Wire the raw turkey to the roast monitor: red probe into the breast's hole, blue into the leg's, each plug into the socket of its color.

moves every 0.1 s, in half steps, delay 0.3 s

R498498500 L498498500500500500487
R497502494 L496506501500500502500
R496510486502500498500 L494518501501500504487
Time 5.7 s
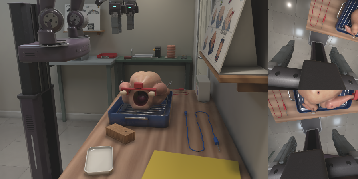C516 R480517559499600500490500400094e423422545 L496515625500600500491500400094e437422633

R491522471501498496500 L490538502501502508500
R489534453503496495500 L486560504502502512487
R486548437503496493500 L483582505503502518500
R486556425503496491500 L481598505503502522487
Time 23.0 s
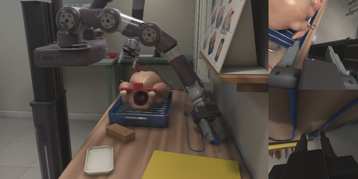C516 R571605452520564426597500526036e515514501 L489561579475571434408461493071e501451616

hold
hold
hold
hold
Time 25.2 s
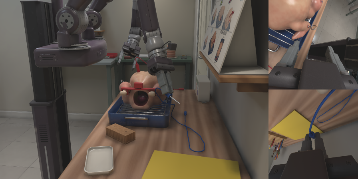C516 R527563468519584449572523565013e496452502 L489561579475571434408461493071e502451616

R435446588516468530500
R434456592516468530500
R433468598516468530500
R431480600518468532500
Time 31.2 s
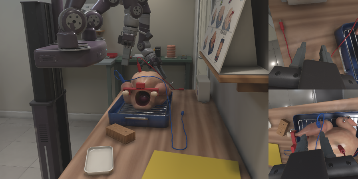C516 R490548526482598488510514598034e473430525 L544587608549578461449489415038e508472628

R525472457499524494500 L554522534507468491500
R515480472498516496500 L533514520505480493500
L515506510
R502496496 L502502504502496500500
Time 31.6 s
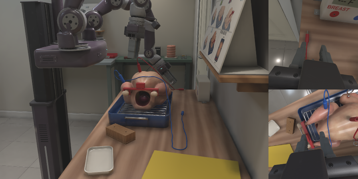C516 R499539513486599494536511593034e466426515 L562595619564575483478498403038e512482625

R498498498500500500500 L498498500
hold
R498500498
hold
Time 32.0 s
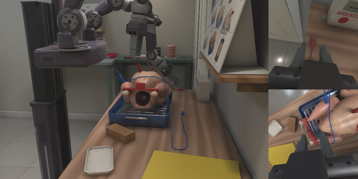C516 R500538511486599494540511591034e465426513 L565597621566574489484500401038e513486624

hold
L502502500500500498491
L506508499500498498490
L508514497
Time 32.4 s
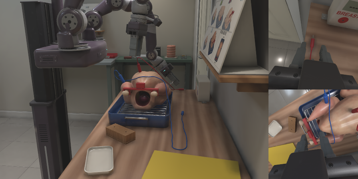C516 R500538511486599494541511591034e465426513 L565597621566575489484500401038e513485623

L510520497500498500500
L510524497
L510524499500498500500
L508520499
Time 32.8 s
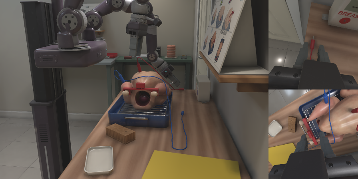C516 R500538511486599494541511591034e465426513 L567599621566574490485500401028e514488623

L504516500502498500497
L500510498502500500497
L500506498
hold
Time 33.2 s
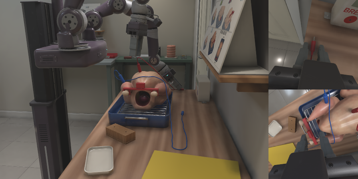C516 R500538511486599494541511591034e465426513 L569604621566574491486500401025e515493622

hold
hold
L500504498500500500476
hold
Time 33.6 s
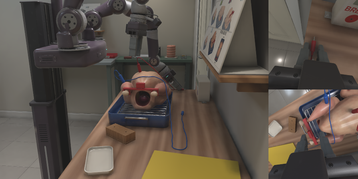C516 R500538511486599494541511591034e465426513 L569605621567574491486500401025e516495622

L500504502
hold
hold
hold
L498500502
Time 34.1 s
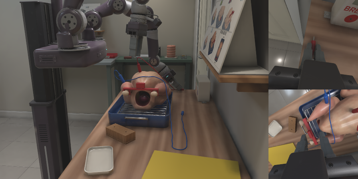C516 R500538511486599494541511591034e465426513 L569605620567574491486500401011e516495622

L496494502
L490482501
L487470495
L492466481
L500468464
L512476444500502500500
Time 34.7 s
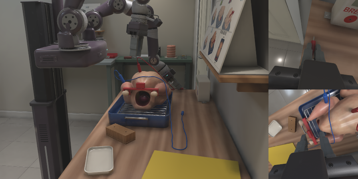C516 R500538511486599494540511591034e465426513 L568603621567574491486500401011e515493622

L522484429
L526492425
L525494433500502498500
L516496450
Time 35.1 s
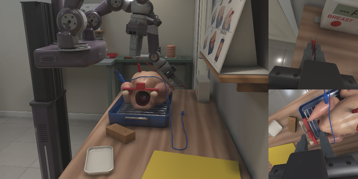C516 R500538511486599494540511591034e465426513 L570598612566574491486500401011e515487616

L509496469
L502496486
hold
hold
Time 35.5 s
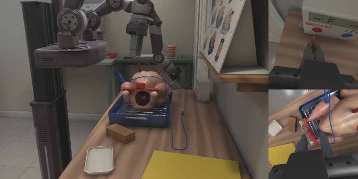C516 R500538511486599494540511591034e465426513 L575597599567574490485501401011e516487604

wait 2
L504498500
L510498501
L514498500
L516498500
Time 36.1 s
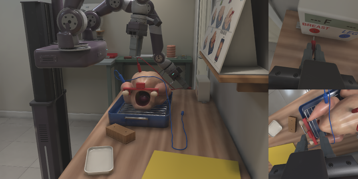C516 R500538511486599494541511591034e465426513 L575597598567574490485500401011e516487604

L514498498
L514498498
L516498498
L518498498
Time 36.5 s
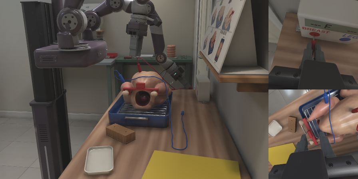C516 R500538511486599494541511591034e465426513 L578597598567574490485500401011e517488604

L528496495500500496500
L538496494499500492500
L540496494
L544496493
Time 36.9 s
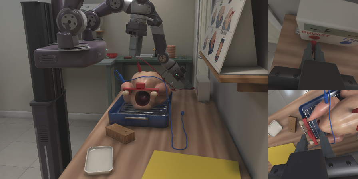C516 R500538511486599494540511591034e465426513 L580597598566575490485500401011e517490604

L545496493499500490500
hold
hold
hold
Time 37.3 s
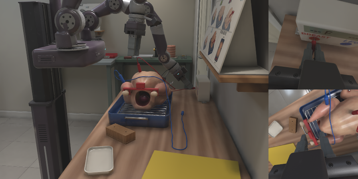C516 R498537511487599494540511591034e465426513 L581597598565575490485500401011e518491604

L547496493
L549496492
L551496492
L553496490
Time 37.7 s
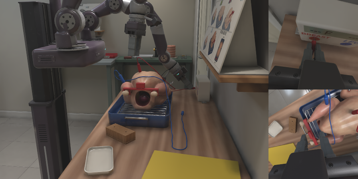C516 R499537511487599494541511591034e466426513 L581597598565575490485500401011e518490604

L553494490499500492500
L551492492500500496500
L549492492499504490500
L549494492498508482500
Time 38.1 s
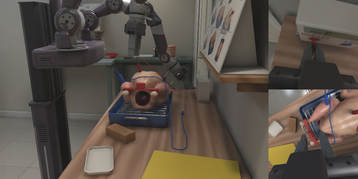C516 R499537511487599494541511591034e466426513 L581597598564576490485500401011e518490604

L549496492498506478500
L549496492497500476500
L549496490498494480500
L547496491498492486500
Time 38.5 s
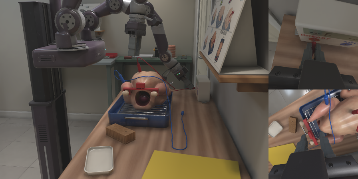C516 R499537511486599494541511591034e466426513 L582597598564576488482500402011e518490604

L547496489499492492500
L547494489500494498500
L547494491500502496500
L543496493497508490500
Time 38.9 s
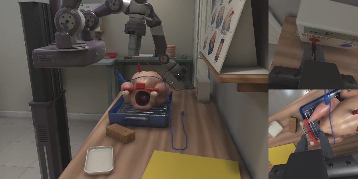C516 R499537511487599494541511591034e466426513 L582597598568573491487501401011e518492603

hold
hold
hold
hold
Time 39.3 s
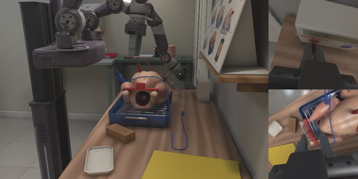C516 R499537511486599494541511591034e466426513 L583597597565575491486500401011e518491603

L545496493
L547496493
L551496492
L553494492
L555494492501502492500
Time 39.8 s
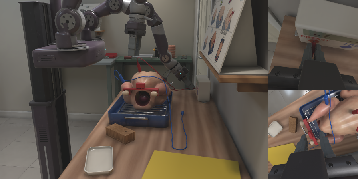C516 R499537511487599494541511591034e466426513 L583597597565575491486500401011e518491603

L553492492501504494500
L554492494499508490500
L546496495496510484500
L543496493498506478500
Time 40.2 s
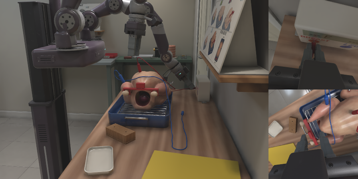C516 R499537511487599494541511591034e466426513 L583597597563577492486500401011e518491603

L543498493497500476500
L543498491498494480500
L543498491498490486500
L543496489500492496500
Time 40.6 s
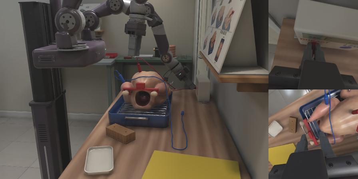C516 R499537511487599494541511591034e466426513 L584597597566574489483500402011e518491604

L543496489498496500500
L543496491498502496500
L542496493499508490500
hold
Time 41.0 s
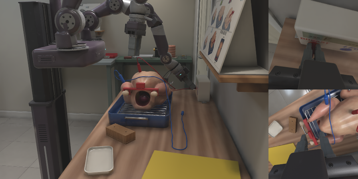C516 R499537511487599494541511591034e466426513 L584597597567574493488501401011e518492602

hold
hold
hold
R520506500502504500500 L522494496499502492500
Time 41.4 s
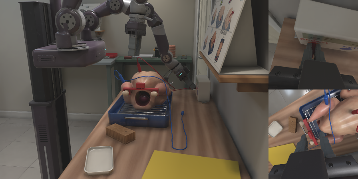C516 R499537511486599494541511591034e466426513 L584597597565575491485500401011e518492603

R534512500502508502500 L504494498500502496515
R554520500504516502500 L500494498
R566522498508526499503 L498496498500500496515
R576524495510538499500 L494494503
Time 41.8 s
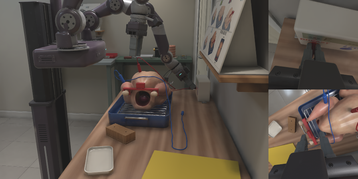C516 R501538511486599495542511590034e466426513 L584597597566575490485501401011e518491603

R581522491512546501500 L489488505498500498503
R577518483514552500500 L476482505
R566514476514556498500 L468474506
R551512470514558498500 L459464515502500496500
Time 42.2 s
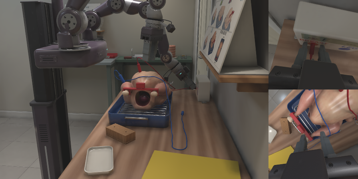C516 R519544510484599505564506577037e482434510 L583596597567574490485500401034e517489604

R541512469514558498500 L455454527503500494500
R533516470514558498500 L463448546503498490500
R529524475514556500500 L473446565503498488500
R528542481514554500500 L483446582505500487500
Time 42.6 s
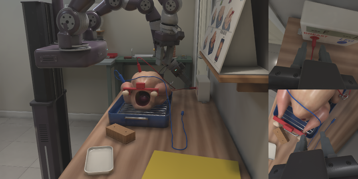C516 R530546505488597519587501549037e488439504 L577590600568573490485501401034e515483605

R531558488512552501500 L492448589505498487500
R532578500512544499500 L496452585505498487500
R534590512512536499500 L496460575503498488500
R533600522508526499500 L496470553503500492500
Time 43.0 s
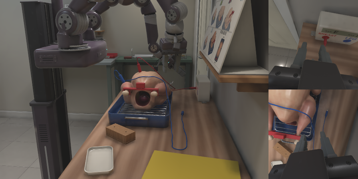C516 R537555500499594533600499506037e495448494 L572578616575566493486505401034e510472617

R534604530506516499500 L496480533501500494500
R532604537506508499500 L498490516
R533600539
R529590539504500498500
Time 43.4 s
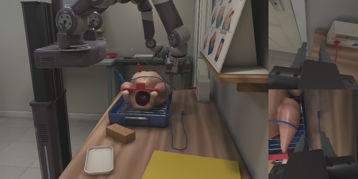C516 R545576505505592539599500486037e506464492 L571571628579561494487508401034e506469625

R524578534
R517556526502498498500
R510534517500498498500
R505514507
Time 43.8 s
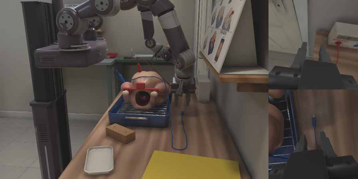C516 R550594511505591542599501485037e512478494 L571571629579561495487508401034e506469626

hold
R498498500
hold
R498500502500500500493
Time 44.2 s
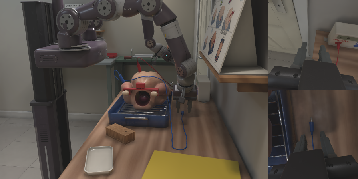C516 R553600514506591542599500486037e515487496 L571571629579561495487508401034e506469626

R499500506500502500500
R497502510500506500500
R498506516500510500500
R498510522500514500496
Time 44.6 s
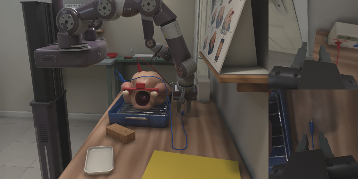C516 R553600515506591542599500485030e515487497 L571571629579561495487508401034e506469626

R498516522500512498500
R496518519500508498500
R497518510500506500500
R499518506
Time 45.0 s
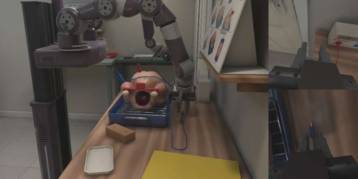C516 R553602518509591541598500478026e515488499 L571571629579561495487508401034e506469626

R498512502
R498506500
R498506500500500498474
hold
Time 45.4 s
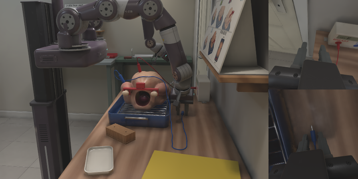C516 R553606521510591540597500475026e516491501 L571571629579561495487508401034e506469626

R502508500
hold
hold
hold
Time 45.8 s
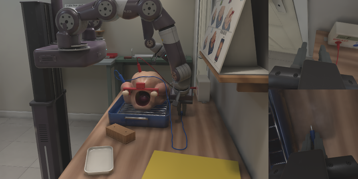C516 R552606521510591541597500475011e516491501 L571571629579561495487508401034e506469626

R504502500
R502494498
R500476496500500500500
R493454495500504502500
R489430495499510508500
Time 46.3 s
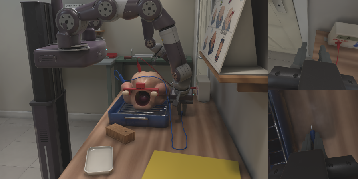C516 R552606520510591540597500475011e516491501 L571571629579561495487508401034e506469626

R486414500495516513500
R485400508494524517500
R486394518490532521500
R487392526487536524500
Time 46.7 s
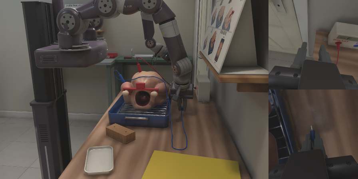C516 R552598520510591540596502471011e515483501 L571571629579561495487508401034e506469626

R488398534484540522500
R489412546482544518500
R494428555479546514500
R501452566479546508500
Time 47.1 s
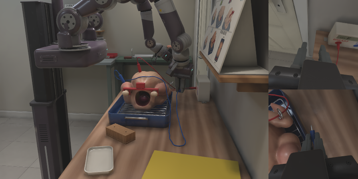C516 R550577523506595531586511451011e508463507 L571571629579561495487508401034e506469626

R509476576480546502500
R515502583481546494500
R520524584485546488500
R526542586490544483500
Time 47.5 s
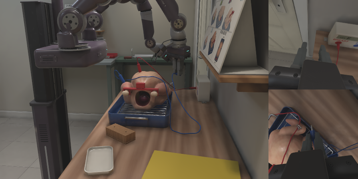C516 R549562534504599516565509424011e501452519 L571571629579561495487508401034e506469626

R532556583496542478500
R535568579499540476500
R539576574503540475500
R544580566507538475500
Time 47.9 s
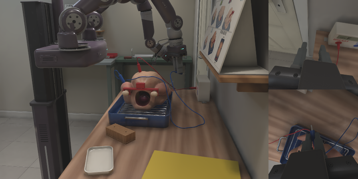C516 R554568554515599500534494406011e502461539 L571571629579561495487508401034e506469626

R547582557509536475500
R547576545509532477500
R544566533510528481500
R532546518508520485500
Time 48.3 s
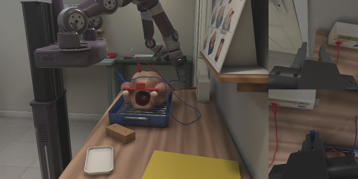C516 R563584569530595495506493400011e505479551 L571571629579561495487508401034e506469626

R521528510507514489500
R510512503
hold
hold
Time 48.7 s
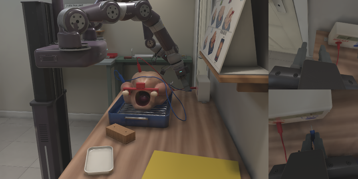C516 R571596576540592493488498401011e506493554 L571571629579561495487508401034e506469626

hold
hold
R498498496
R497498494
R497498494
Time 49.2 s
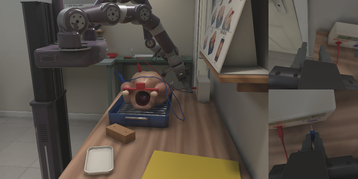C516 R572598576542591494485500401011e506496554 L571571629579561495487508401034e506469626

hold
hold
hold
R500498496
R503500494502502500500
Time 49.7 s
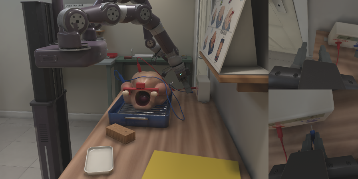C516 R572598576541591494485500401011e507495554 L571571629579561495487508401034e506469626

R507500493
R509500493
R509498495
R509496495
R513498494
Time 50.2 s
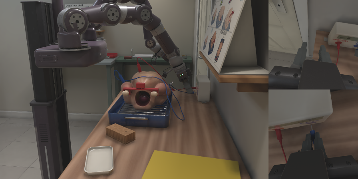C516 R574598575541591494485500401011e507496553 L571571629579561495487508401034e506469626

R519498494500500498500
R527498493500500496500
R533498492499502494500
R535496492499502492500
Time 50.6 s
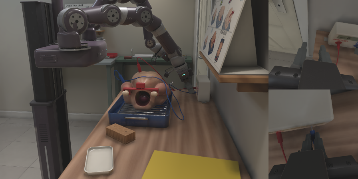C516 R576598575541591494485500401011e508498553 L571571629579561495487508401034e506469626

R539496492
R539496492
hold
hold
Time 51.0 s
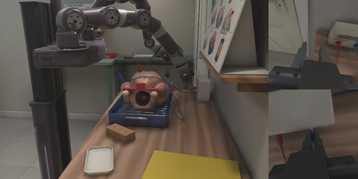C516 R577598575540591493485500401011e508501552 L570571629579561495487508401034e506469626

hold
R513496494499500494500
R500496496500500498516
R498496496
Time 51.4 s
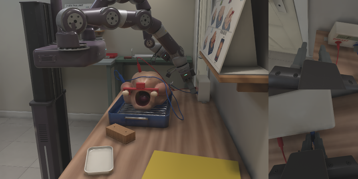C516 R578598574541591494485500401011e509502551 L570571629579561494487508401034e506469625

R498496496500502498500
hold
R492494501500500498503
R492492501
